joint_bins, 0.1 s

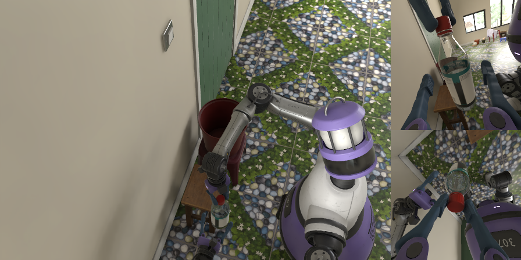R joints 100 6 -97 86 -68 78 121, 425 66 786, -16 15 -98, -69 -73 0, 32. L joints 74 52 -118 95 20 54 -141, 421 119 683, -3 -100 0, -100 3 0, 100. Torso joints 19. Camera 273 665 2177, 20 -52 -83, -95 -31 -4

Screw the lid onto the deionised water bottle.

127 139 128 133 128 132 111 58 128 128 128 127 128 129 129 254 128
